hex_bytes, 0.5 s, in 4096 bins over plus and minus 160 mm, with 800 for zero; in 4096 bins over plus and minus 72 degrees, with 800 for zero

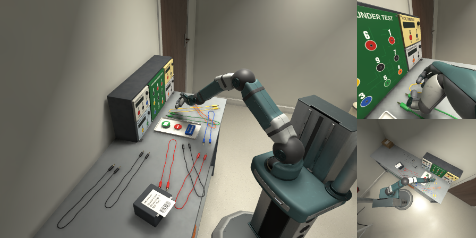R -19 774 1237, -71 70 10, 15 0 99, 11, tips 17 28 106, 17 65 108, 6 44 75. Base. Camera 857, 0 58 81, 100 0 0

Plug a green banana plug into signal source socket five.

6398E99467E87FD81AE17800800800800800800800800800800800800
